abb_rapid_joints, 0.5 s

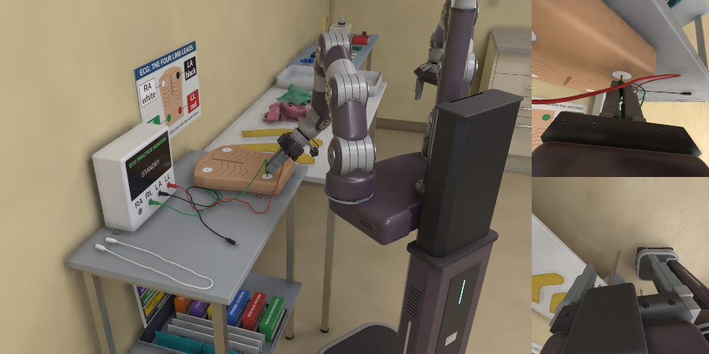R joints 43 9 11 106 0 46 37, 339 -452 210, 10 -9 -99, -98 -16 -8, 94. L joints -24 27 22 112 109 -49 -24, 425 197 84, 27 66 -70, -93 37 -1, 11. Torso joints 697. Base. Camera -763 977 805, 74 -48 -47, -54 -84 -1
T_ROB_R: MoveAbsJ [43.4,9.2,11.2,105.6,0.0,46.4,37.5], vmax, fine, tool0;
T_ROB_R: g_MoveTo 94.0;
T_ROB_L: MoveAbsJ [-24.3,27.1,22.4,112.0,109.3,-48.6,-24.1], vmax, fine, tool0;
T_ROB_L: g_MoveTo 11.1;
Set_torso [697.0];
Set_base [0.0,0.0,0.0];

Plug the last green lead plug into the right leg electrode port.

T_ROB_R: MoveAbsJ [43.3,9.3,11.2,105.5,0.0,46.5,37.6], vmax, fine, tool0;
T_ROB_L: MoveAbsJ [-24.2,28.1,23.0,111.4,108.6,-48.1,-23.2], vmax, fine, tool0;
T_ROB_L: g_MoveTo 0.0;
Set_base [-0.1,0.0,0.0];
